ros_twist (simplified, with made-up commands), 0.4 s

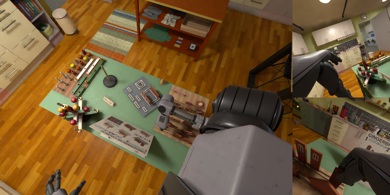R 137 -219 134, -21 -2 -98, -14 99 1, 2, tips 15 37 124, 21 54 126, 5 54 125, -11 40 64, -27 38 58. L 394 238 394, 50 -28 -82, -87 -9 -49, 96, tips 15 12 123, 26 -105 124, 5 -106 125, -16 -106 122, -40 -102 103. Base. Head -59 69. Camera 189 -48 1001, 19 -31 -93, -85 -52 0

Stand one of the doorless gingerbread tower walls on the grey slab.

right_twist: {linear: {x: 0.012, y: 0.001, z: 0.069}, angular: {x: -0.02, y: -0.01, z: -0.04}}
right_gripper: {position: 0.000}
right_thumb: {thumb_x: 0.000, thumb_y: 0.003, thumb_z: -0.001}
right_index: {index_x: 0.000, index_y: -0.006, index_z: -0.002}
right_middle: {middle_x: 0.000, middle_y: -0.004, middle_z: -0.001}
right_ring: {ring_x: 0.000, ring_y: 0.000, ring_z: -0.004}
right_little: {little_x: 0.000, little_y: 0.000, little_z: -0.007}
left_twist: {linear: {x: 0.000, y: 0.000, z: 0.000}, angular: {x: 0.00, y: 0.00, z: 0.00}}
left_gripper: {position: 0.096}
left_thumb: {thumb_x: 0.000, thumb_y: 0.000, thumb_z: 0.000}
left_index: {index_x: 0.000, index_y: 0.000, index_z: 0.000}
left_middle: {middle_x: 0.000, middle_y: 0.000, middle_z: 0.000}
left_ring: {ring_x: 0.000, ring_y: 0.000, ring_z: 0.000}
left_little: {little_x: 0.000, little_y: 0.000, little_z: 0.000}
cmd_vel: {linear: {x: 0.000, y: 0.000}, angular: {z: 0.000}}
head: {pan: 0.00, tilt: 0.00}
